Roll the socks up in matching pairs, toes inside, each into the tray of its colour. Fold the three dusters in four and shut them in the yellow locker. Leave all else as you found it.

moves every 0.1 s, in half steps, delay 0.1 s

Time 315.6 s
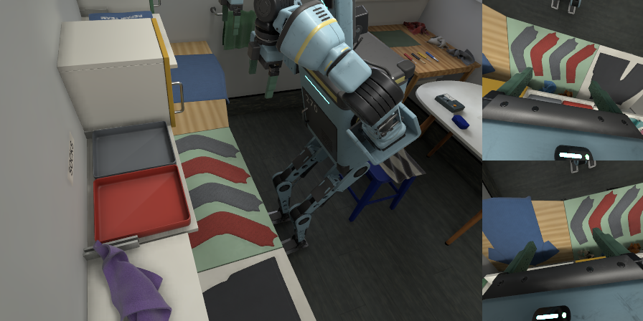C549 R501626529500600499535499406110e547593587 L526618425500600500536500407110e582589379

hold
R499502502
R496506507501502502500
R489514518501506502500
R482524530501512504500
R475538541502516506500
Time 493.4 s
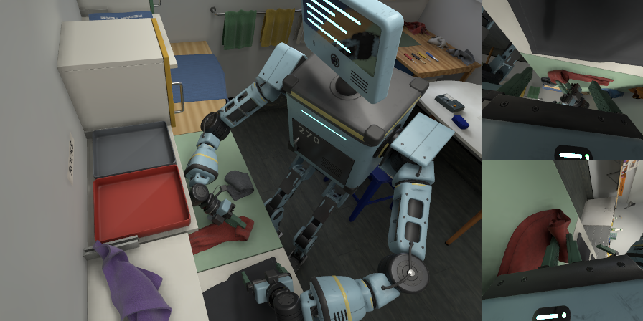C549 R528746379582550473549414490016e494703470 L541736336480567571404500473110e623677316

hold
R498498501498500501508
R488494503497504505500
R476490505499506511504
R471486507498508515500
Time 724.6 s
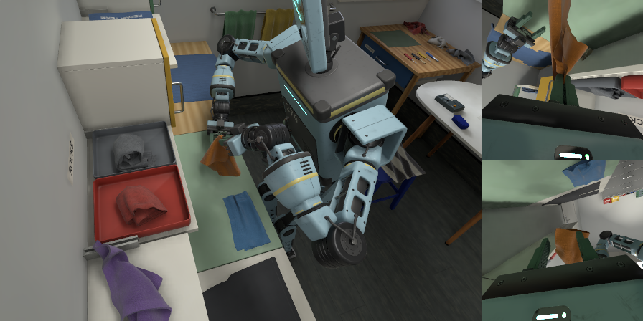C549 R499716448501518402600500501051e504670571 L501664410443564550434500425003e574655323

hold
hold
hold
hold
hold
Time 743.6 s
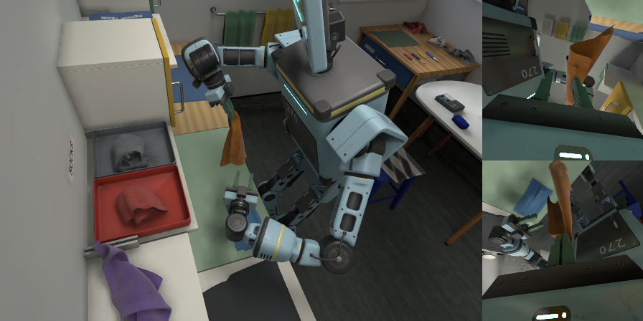C549 R510663440548587486528500596002e479652517 L524705412514500599401500514037e591700338

hold
hold
hold
hold
hold
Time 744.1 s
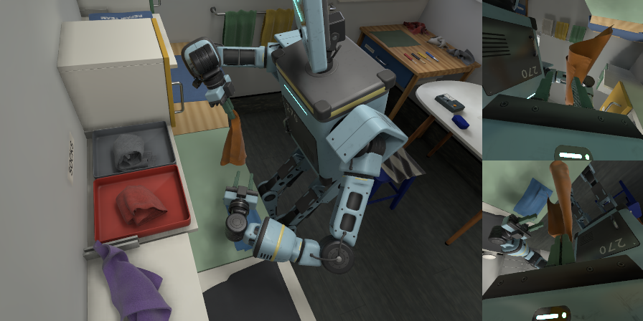C549 R510663440548587486528500596002e479652517 L524705412514500599401500514037e591700338

hold
hold
hold
hold
R502496501490490503500 L499502496500496500500
R507492502479482508500 L496504493500494500500
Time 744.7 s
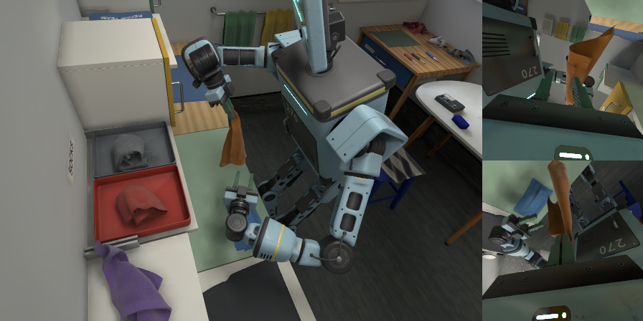C549 R510663440548587486528500596002e479652517 L524705412514500599401500514037e591700338

R507492502478480509500 L498504492498494501500
R507492502478478509500 L498504492498494501500
R504492501478478509500 L496504493500494500500
R504492501476478509500 L496502493500494500500
R504494501478478509500 L496502495500494500500
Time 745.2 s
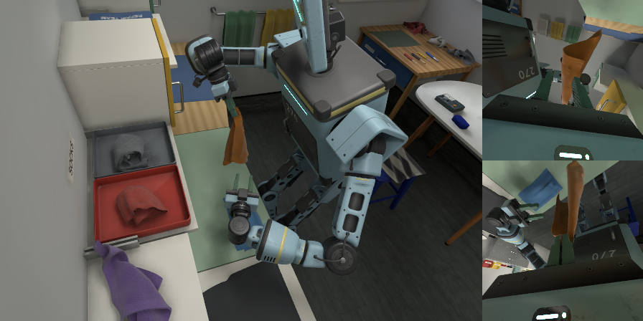C549 R512661440544587477509522597002e479654519 L524706410508501600400500508037e594700337

R502494501478478509500e500508515 L497504497500492500500
R502494501476480509500 L497504497500492500500
R502496501476480509500 L496502495498494501500
R500496500478478509500 L494500495498494501500
R498498501478478509500 L495502497499494498500
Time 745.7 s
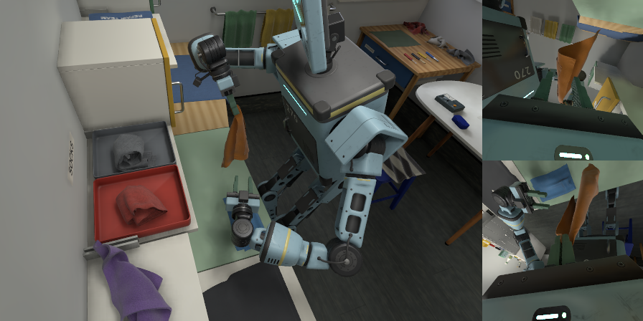C549 R513660441543584466487543589002e480658523 L523707408501502600400500501037e597700336

R498498501479478513500 L496504499499494498500
R496500501480478516500 L496502499500494500500
R496500501478476519500 L496502499500496500500
R494500502478476519500 L494502500500496500500
R492500502478478519500 L494502500498494501500
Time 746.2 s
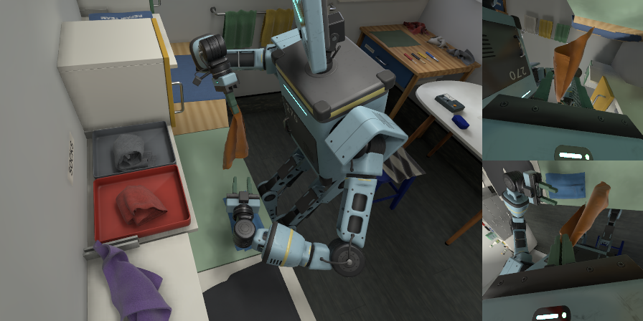C549 R512659441540581458463556574002e481662525 L521707408496502600400500496037e598700336

R490500503479478521500 L496502499498494501500
R490500501481476520500 L496502501500494500500e503494497
R490500501480476518500 L494502502500494500500
R488500501478476519500 L494502502500496500500
R488500501478478519500 L494502502500496500500
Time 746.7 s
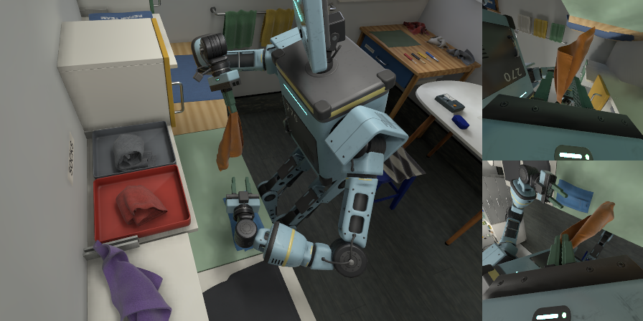C549 R509659441535579451438560551002e482665528 L520708408491503600400500491037e599699335

R487500500478478519500 L492500502500494500500
R485500500479476521500 L495502504498494501500
R484500501481476520500 L495502504498494501500
R485500500482480518500 L495500504
R492500500488488510500 L495500504500498500500
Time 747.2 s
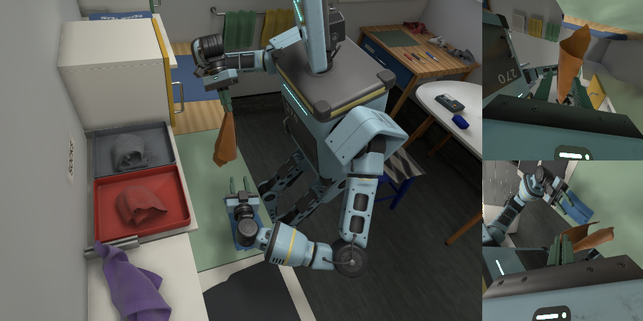C549 R505659442533575442419554523002e484670531 L518708409486504599401500486037e600700335

R498500501495494504500
hold
R500500500
hold
hold
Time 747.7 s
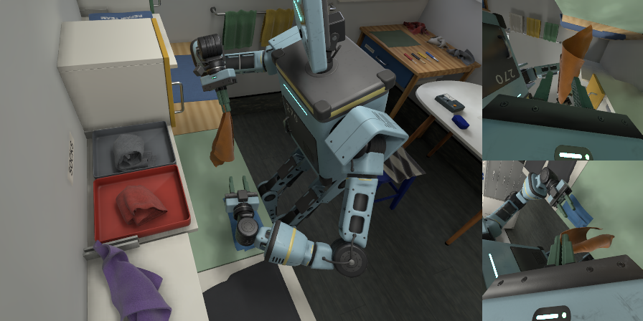C549 R504659442533573440415551515002e484671532 L518708409485504599401500485037e600700336

hold
hold
hold
hold
hold
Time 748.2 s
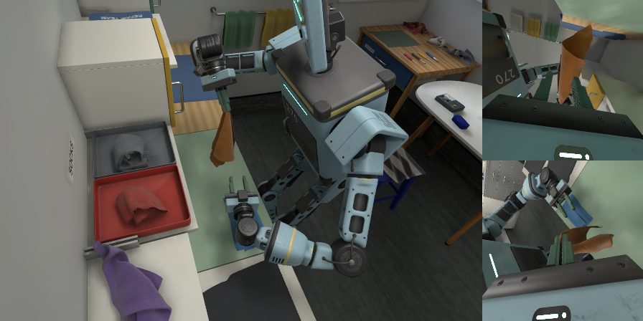C549 R504659442533573440415551516002e484671532 L518708409485504599401500485037e600700336

hold
hold
hold
hold
hold
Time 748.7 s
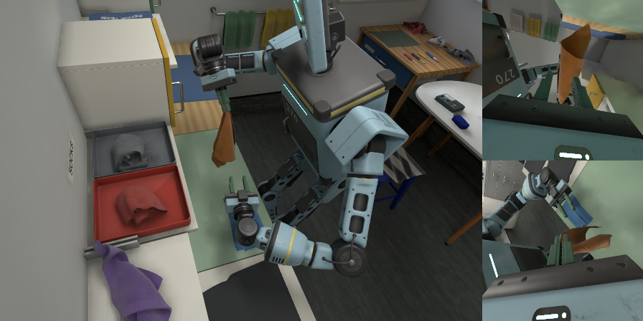C549 R504659442533573440415551516002e484671532 L518708409485504599401500485037e600700336

hold
hold
hold
hold
hold
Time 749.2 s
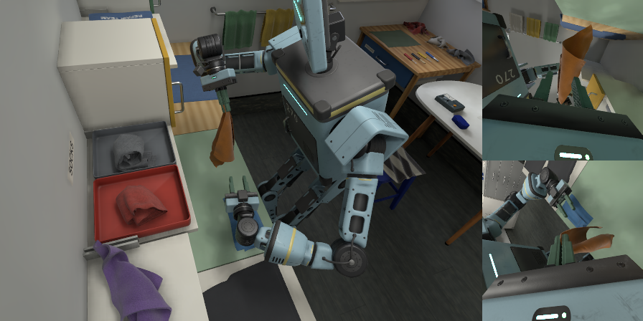C549 R504659442533573440415551516002e484671532 L518708409485504599401500485037e600700336

hold
hold
hold
hold
hold
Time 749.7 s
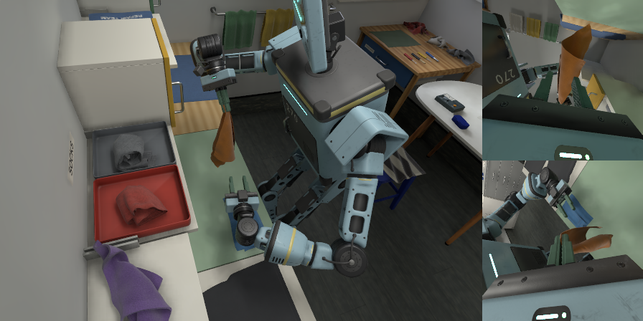C549 R504659442533573440415551516002e484671532 L518708409485504599401500485037e600700336

hold
hold
R510500499500492500500 L501500496499508498500
R521502500500482500500 L500500492499516498500
R525502499502478499500 L497500490500518500500
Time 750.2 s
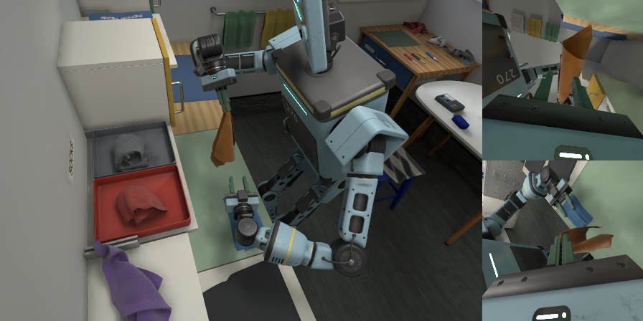C549 R505659442534573441415551514002e484672531 L518708409487504599401500487037e599700336

R525502499501478498500 L498500492500518500500
R523500499501478498500 L498500494500518500500
R523500499500480500500 L498502494500518500503
R523500499500480500500 L499500496500518500500
R522502498502478499500 L501500498500518500500
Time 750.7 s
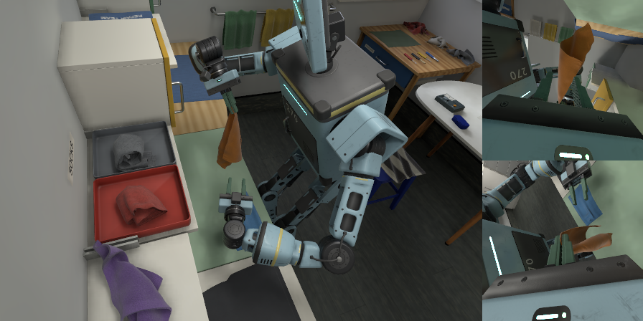C549 R512660441546573450414552497002e484672526 L517708407505504600400500505040e590700338

R520502496502478499500e496496480 L501500498500518500500
R518500497499478498500 L501500498500518500500
R517500495499480498500 L502500501500518500500
R517502495502482499500 L503500503500516500500
R517500495502482499500 L503500503500516500500
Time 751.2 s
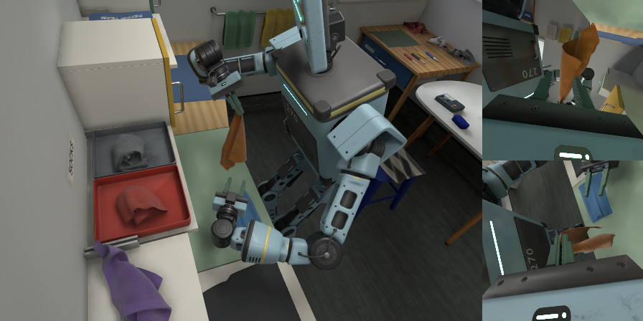C549 R517660441556573461417553480002e483672520 L518708406522503598402501522040e581700341

R517500493500482500500 L503502503500516500500
R517502493500482500500 L500502508500514500500
R517502493502482499500 L501502510498514501500e471494509
R516500491502482499500 L501502510498516501500
R514500492500482500500 L499500511500516500500
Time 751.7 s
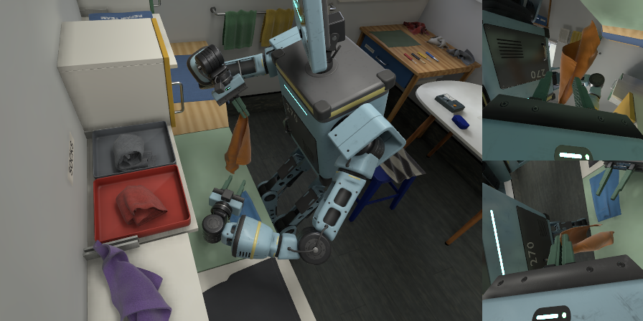C549 R522660439562573472422553467002e483672512 L518709408535504593406501535040e574699344

R514502490500484500500 L498500515500514500500
R514502490500484500500 L501502516500514500500
R514500490502482499500 L501502516500516500500
R512500490501482498500 L500502515500514500500
R507500494500490500500 L498502509500508500500
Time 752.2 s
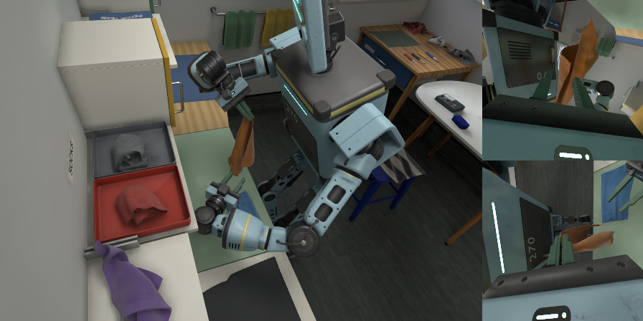C549 R526661436566573483429554455002e484671504 L518709412549504587413501549040e566699349

hold
R500500500
hold
hold
hold
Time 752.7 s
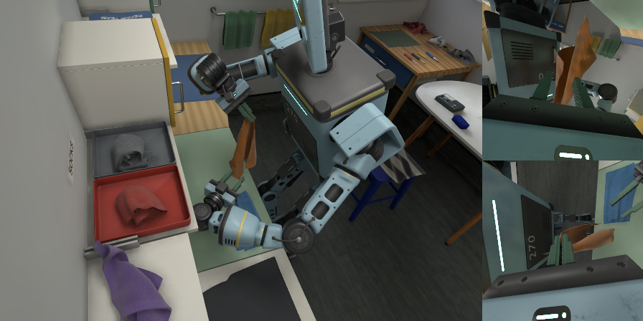C549 R527661435566573486431554452002e484671502 L518709413552503585415501552040e564699350

hold
hold
hold
hold
hold
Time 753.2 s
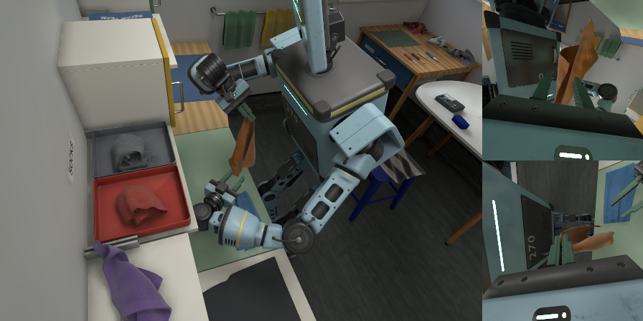C549 R527661435566573486431554452002e484671502 L518709413552503585415501552040e564699350

hold
hold
hold
hold
hold
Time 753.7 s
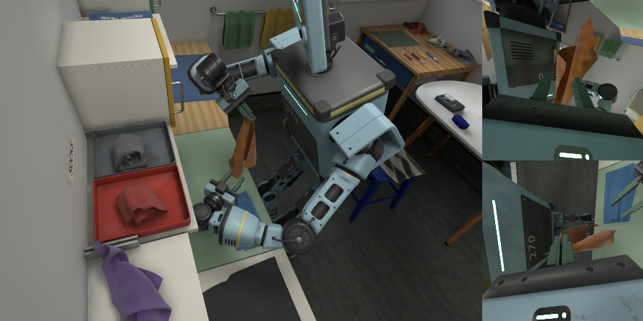C549 R527661435566573486431554452002e484671502 L518709413552503585415501552040e564699350

hold
hold
hold
hold
hold
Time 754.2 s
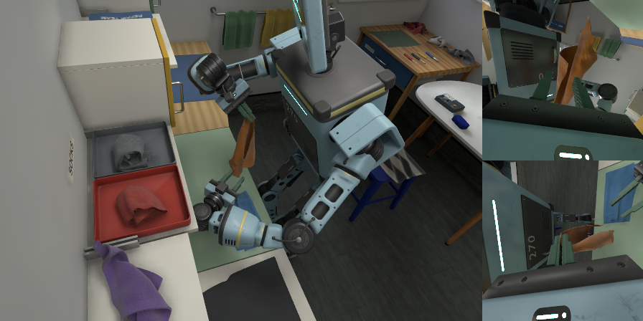C549 R527661435566573486431554452002e484671502 L518709413552503585415501552040e564699350

hold
hold
hold
hold
hold
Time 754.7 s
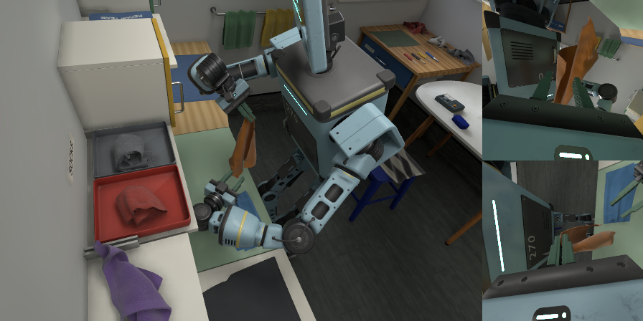C549 R527661435566573486431554452002e484671502 L518709413552503585415501552040e564699350

hold
hold
hold
hold
hold
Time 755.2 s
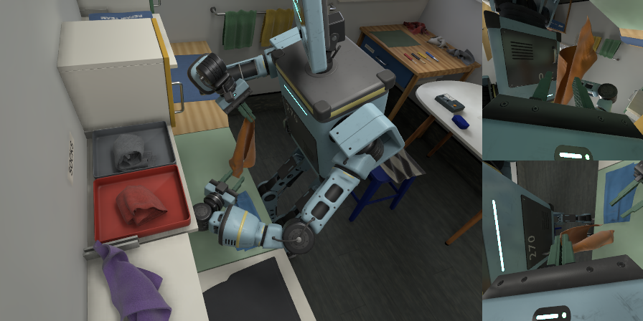C549 R527661435566573486431554452002e484671502 L518709413552503585415501552040e564699350

hold
L504500513501504502495
L506498527499508502490
L508498533498510501500
L509500531498510501496
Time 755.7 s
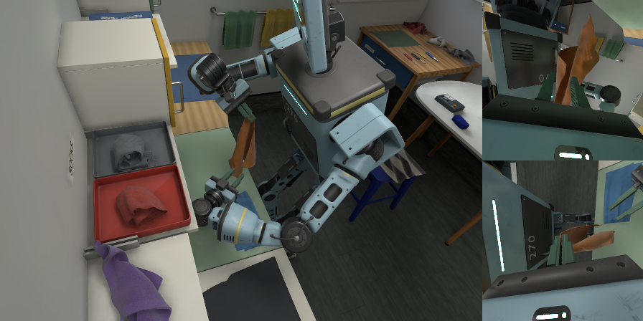C549 R527661435566573486431554452002e484671502 L519709417555505583417500555030e563699352

L512500528501508502500
L514500525501508502500
L516502525498508501500
L518502524498506501500e499500502
L519502523499504502500
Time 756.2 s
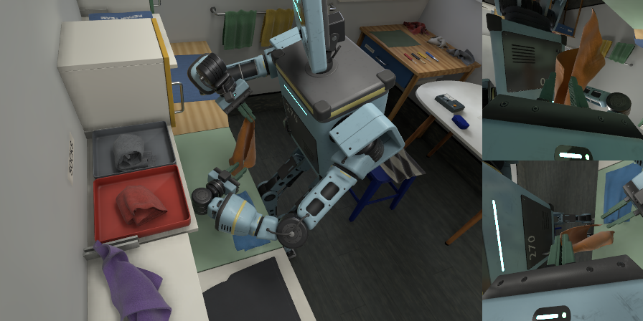C549 R527661435566573486431554452002e484671502 L522709424562506578421500562026e561701356

L521500521499504502500
L523502520500504500500
L522502518500504500500
L514502511
hold
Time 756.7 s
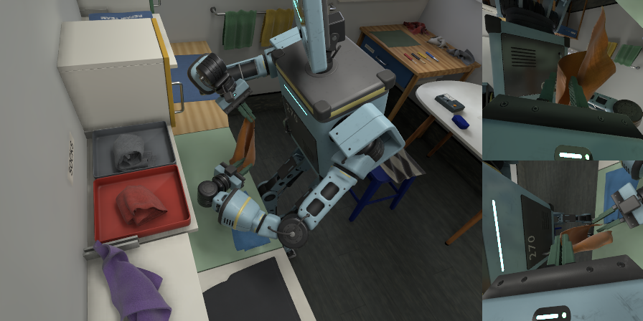C549 R527661435566573486431554452002e484671502 L528710430565507576424500565026e562702356

L500500500
hold
hold
hold
hold
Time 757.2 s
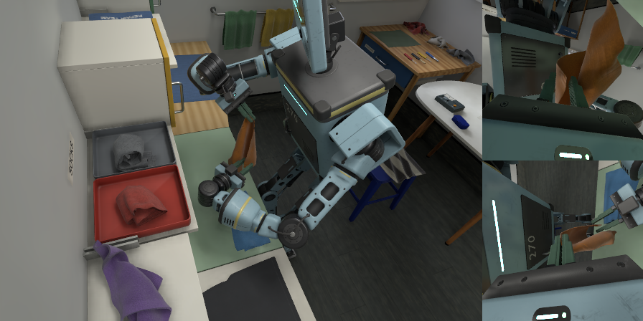C549 R527661435566573486431554452002e484671502 L528710430565507576424500565026e562702356

hold
hold
hold
hold
hold
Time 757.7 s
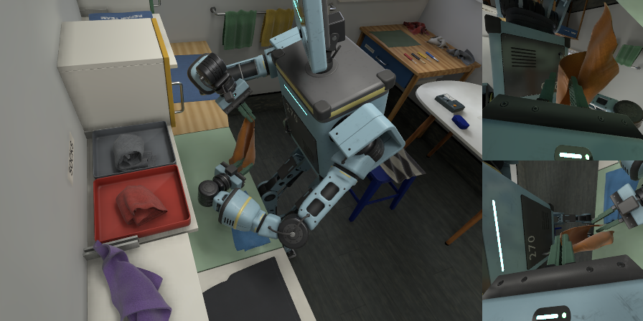C549 R527661435566573486431554452002e484671502 L528710430565507576424500565026e562702356

hold
hold
hold
hold
hold
L503500503500500500490
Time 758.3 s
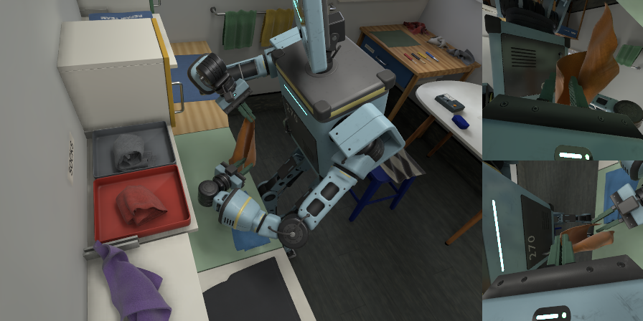C549 R527661435566573486431554452002e484671502 L528710430565507576424500565026e562702356

L504500505500500500483
L503502503
hold
L500500500500500500497
hold
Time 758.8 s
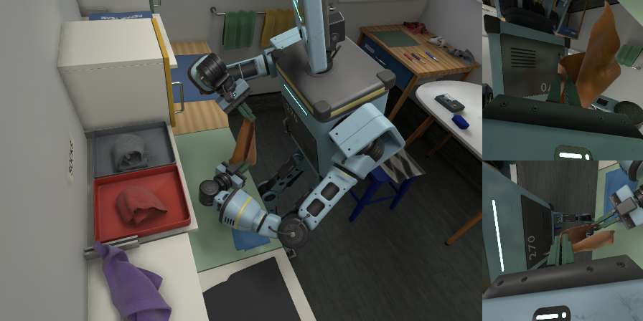C549 R527661435566573486431554452002e484671502 L529710431565507576424500565003e563703356

L500500500500500500507
hold
hold
L500500500500500500497
hold
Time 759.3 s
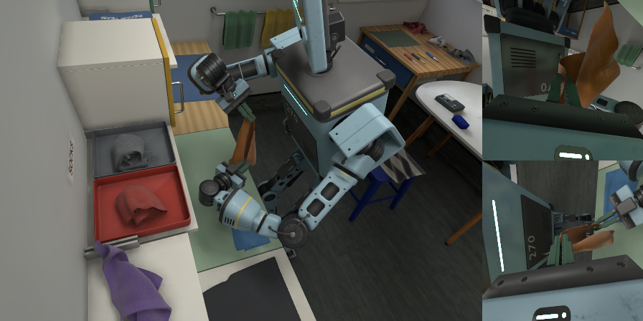C549 R527661435566573486431554452002e484671502 L529710431565507576424500565008e563703356

hold
L500500500500500500507
hold
hold
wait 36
L500500500500500500495
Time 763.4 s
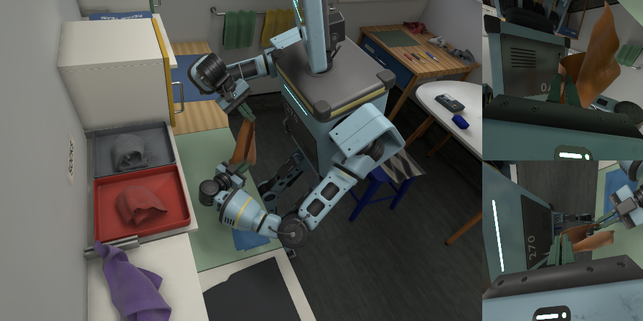C549 R527661435566573486431554452002e484671502 L529710431565507576424500565008e563703356

hold
hold
hold
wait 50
R493504511499510498500 L494498495495490504500
R484508524499522496500 L489494493489480505500
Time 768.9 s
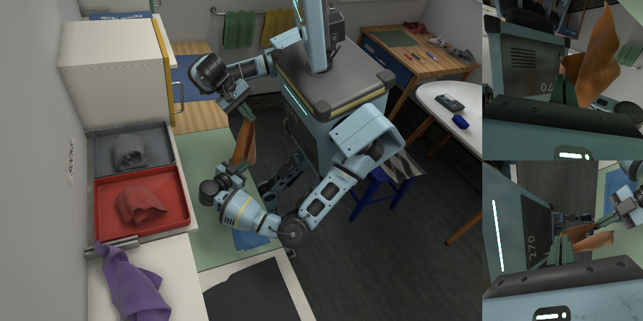C549 R527661435566573486430554452002e484671502 L529710431564507576423500564002e563703356

R479510529501526496500 L489494491487476506500
R479510529501524498500 L489494491487476506500
R479512527501524498500 L487492491490476507500e525486465
R477512528501526496500 L485494492490476507500
R477512528501526498500 L486492494489476505500
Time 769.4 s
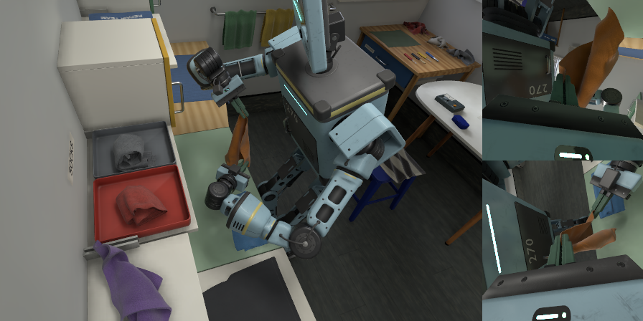C549 R521663442564572471423556469002e484675516 L526708428547519586412501547002e569700348

R475512528499526498500 L486492496487476506500
R475514528499524496500 L484492496483478505500
R475516528499524496500 L485492498480480504500
R473516529498524499500 L485490498480480504500
R471518529497524497500 L485490498478480504500
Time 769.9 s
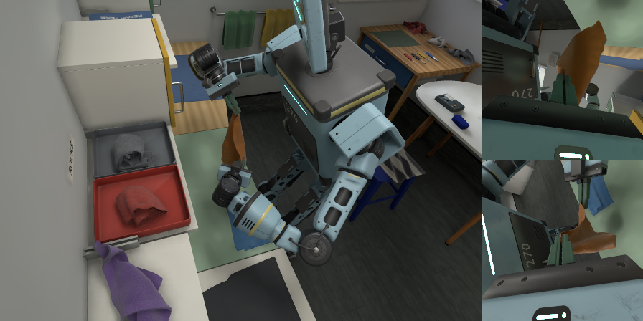C549 R514668451556569455420558489002e488680533 L521706427524536590403501526002e574696341

R471518529497524497500e526508565 L485490498478480504500
R471518527497524497500e528504565 L483490499478480502500
R469518528497522497500 L484488501478480502500
R469520528497522497500 L484486501478480504500
R470520526498524499500 L483488499480480504500
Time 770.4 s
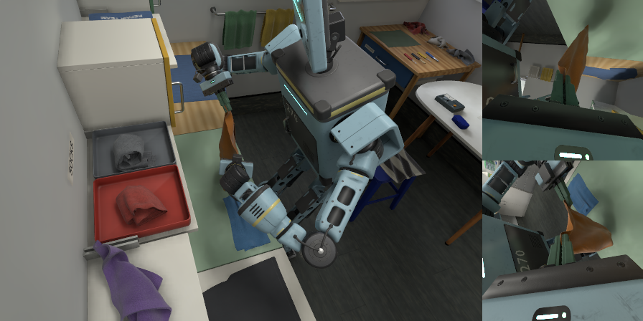C549 R505673459547566441421561505002e495682550 L517703427506555583400502506002e573689336

R471518523498524499500 L480486497480480502500
R471518521496522499500 L480486497477482499500
R470518519496520501500 L481484499474484497500
R472518519496520501500 L481482499474484495500e457458504
R472516519496520501500 L481482499475484495500
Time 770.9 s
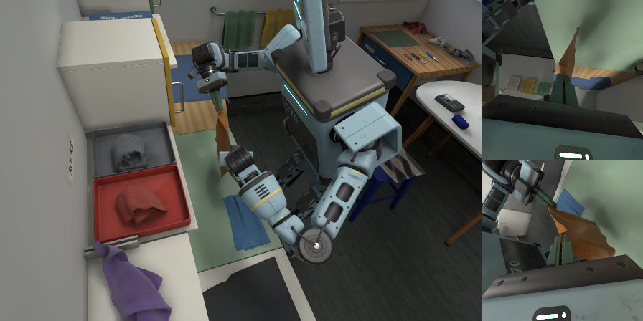C549 R497678465533563430424562520002e504683563 L512699426493572569401501489002e567681335

R472518519496520501500 L479482500475484495500
R472518519494520502500 L479482500474484495500
R472518517495520504500 L478478502474484495500
R474518516497520503500 L476476503475484495500
R473516514496520501500 L475476501475484495500
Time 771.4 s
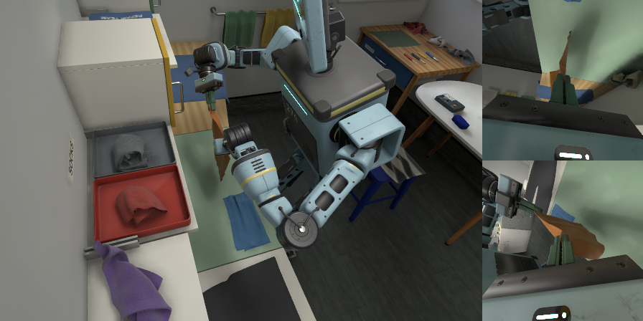C549 R489683470518560422428562531002e513683573 L506693427488587548404501473002e554670339

R474514512496518501500 L477478501476486497500
R483510507 L486486502485490498500
R494504502500504500500 L496496501
hold
hold
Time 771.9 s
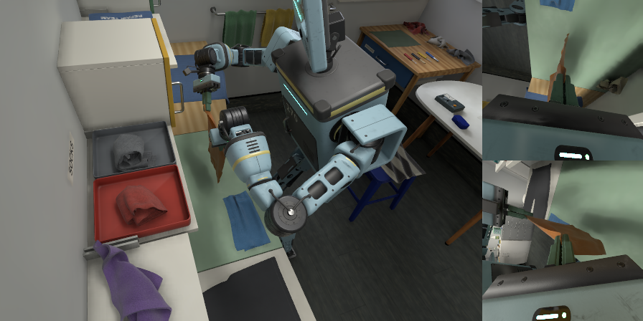C549 R485686472509559420431562537002e518682577 L502689427486593535407500464002e546662344

hold
hold
hold
hold
hold
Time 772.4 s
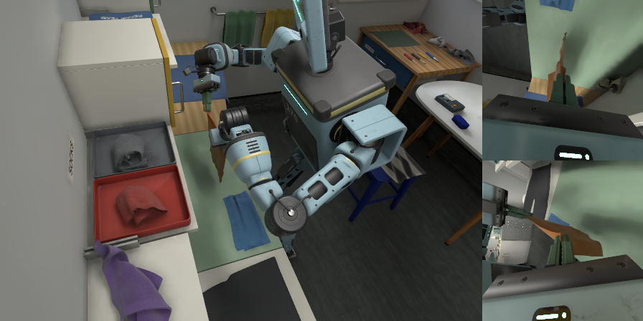C549 R485686472509559420431562537002e518682577 L502689427486593535407500464002e546662344

hold
hold
hold
hold
hold
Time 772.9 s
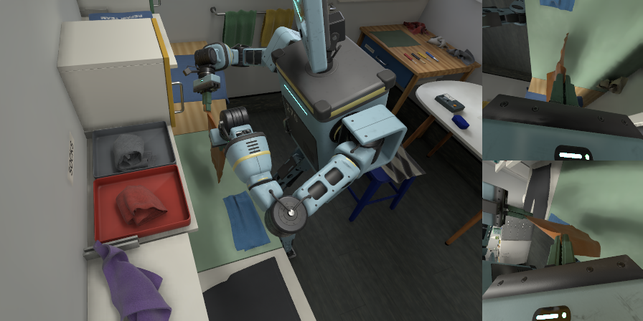C549 R485686472509559420431562537002e517682577 L502689427486593535407500465002e546662344

hold
hold
hold
hold
hold
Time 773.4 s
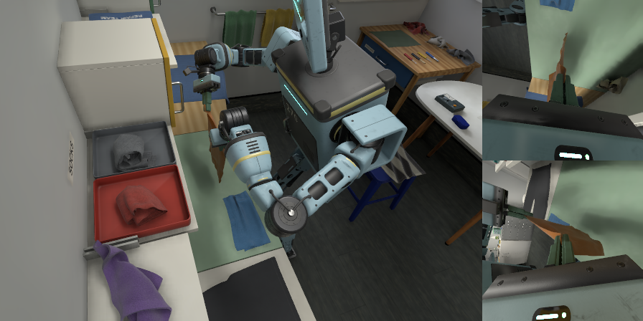C549 R485686472509559420431562537002e517682577 L502689427486593535407500465002e546662344

hold
hold
hold
hold
hold
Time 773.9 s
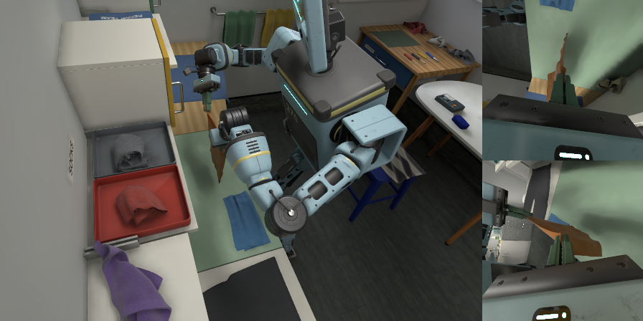C549 R485686472509559420431562537002e517682577 L502689427486593535407500465002e546662344

hold
hold
R491518497500502500500 L491512497
R482536495501504498500 L481526493
R481542493501506498500 L479530492
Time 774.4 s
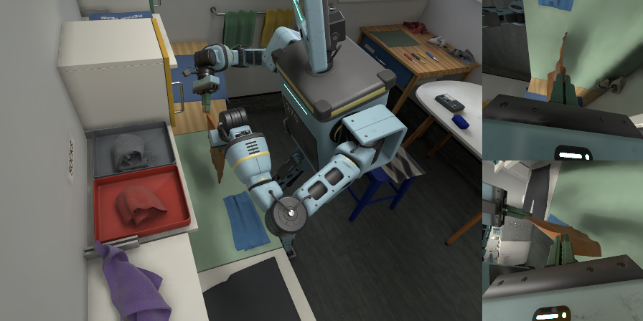C549 R483688472509559420431562538002e518683577 L501691426486593535406499465002e546663344

R484538494501506498500 L483528492502502499500
R489534497501506498500 L491528497
R494532500503506497500 L495528497
R498530501503504497500 L500526500
R502530501503502495500 L502528501499500498500
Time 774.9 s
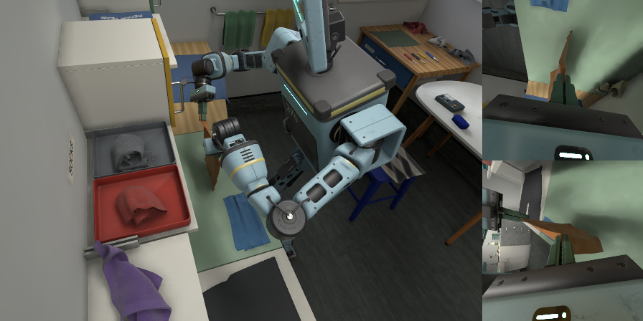C549 R480698471507560420435563542002e519687575 L497699425487592536406500466002e547667345

R507526504504502493500 L507528502
R510522505504502493500 L509522503501500498500
R514518504504500493500 L514518504501498496500
R516514506504500493500 L516514506501500496500
R521512508505500494500 L521512506503500495500
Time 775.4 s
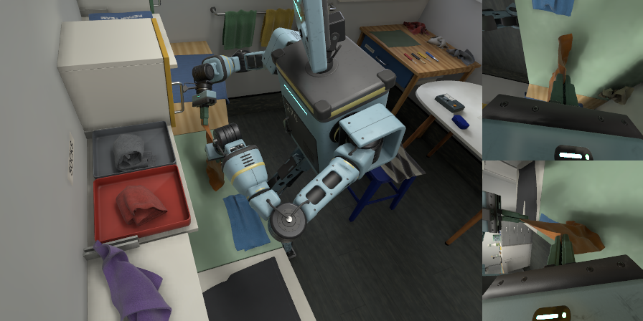C549 R483705472510562422440566545002e521688576 L500705426490593536406503465002e548671345

R526510509505500494500 L526510509
R528506510504498493500 L530508510501500496500
R531504512504498493500 L530504510501500496500
R519504507 L519502507501500498500
R507502502
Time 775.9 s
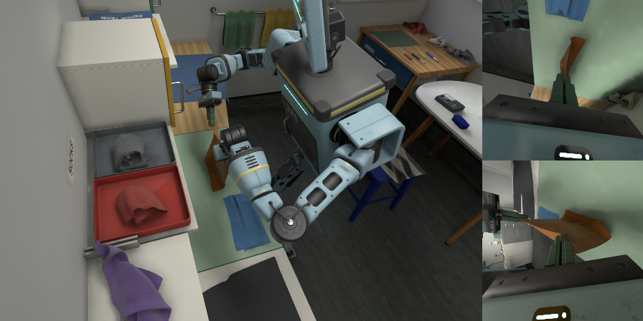C549 R490707474514564425443568547002e524686579 L507707429493592538406507465002e550673344

hold
hold
hold
hold
hold
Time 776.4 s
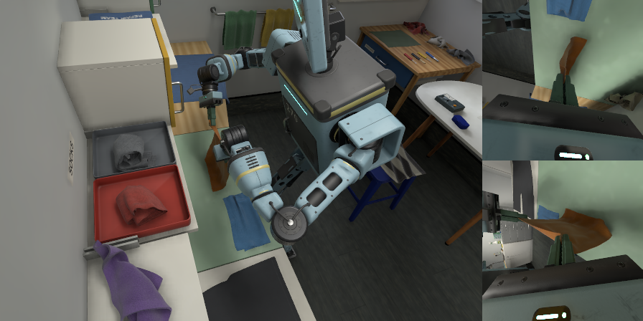C549 R490707474514564425443568547002e524685580 L507708429493592538406507466002e550673344

hold
hold
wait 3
R496482499493502492500 L498484499e495484497
R493466498487504485500 L495468497499500502500
R489462497485504484500 L491464498
